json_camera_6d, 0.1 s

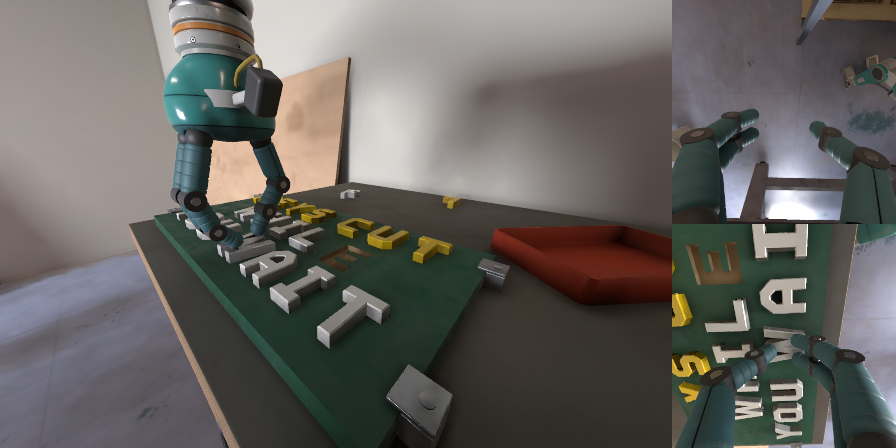R -99 3 239, 0 94 34, -69 25 -68, 15, tips 0 -17 145, 12 15 146, -12 16 146. L -546 -114 244, 0 94 35, 70 25 -67, 56, tips 0 37 145, 12 -35 147, -12 -36 146. Base. Camera 130, 0 -94 -34
{"right": {"position": [-0.099, 0.003, 0.239], "rotation": [0.728, 0.239, -0.643, -0.686, 0.248, -0.684], "gripper": 0.015, "thumb": [0.000, -0.017, 0.145], "index": [0.012, 0.015, 0.146], "middle": [-0.012, 0.016, 0.146]}, "left": {"position": [-0.546, -0.114, 0.244], "rotation": [0.710, -0.243, 0.661, 0.704, 0.247, -0.666], "gripper": 0.056, "thumb": [0.000, 0.037, 0.145], "index": [0.012, -0.035, 0.147], "middle": [-0.012, -0.036, 0.146]}, "base": [0.000, 0.000, 0.000]}

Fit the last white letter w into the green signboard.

{"right": {"position": [-0.099, 0.013, 0.243], "rotation": [0.728, 0.239, -0.643, -0.686, 0.248, -0.684], "gripper": 0.016, "thumb": [0.000, -0.017, 0.145], "index": [0.012, 0.016, 0.146], "middle": [-0.012, 0.016, 0.146]}, "left": {"position": [-0.546, -0.114, 0.245], "rotation": [0.710, -0.243, 0.661, 0.704, 0.247, -0.666], "gripper": 0.056, "thumb": [0.000, 0.037, 0.145], "index": [0.012, -0.036, 0.147], "middle": [-0.012, -0.036, 0.146]}, "base": [0.000, 0.000, 0.000]}
